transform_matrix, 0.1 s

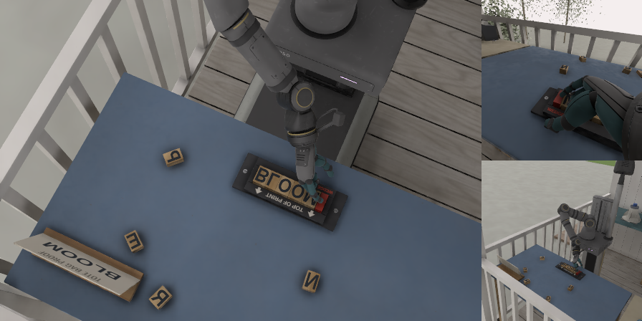R 408 155 40, 3 62 -78, 100 0 3, 34, tips 13 8 104, 14 73 106, 6 36 62. Base. Camera 804 146 1301, -28 -14 -95, -42 91 -1
matrix: -0.019 0.999 0.026 0.408 0.782 -0.001 0.623 0.155 0.623 0.032 -0.782 0.040; gripper: 0.034; thumb: 0.013 0.008 0.104; index: 0.014 0.073 0.106; middle: 0.006 0.036 0.062
base: 0.000 0.000 0.000

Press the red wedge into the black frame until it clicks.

matrix: 0.005 1.000 -0.007 0.409 0.788 0.000 0.616 0.156 0.616 -0.009 -0.787 0.046; gripper: 0.031; thumb: 0.013 0.007 0.104; index: 0.006 0.066 0.105
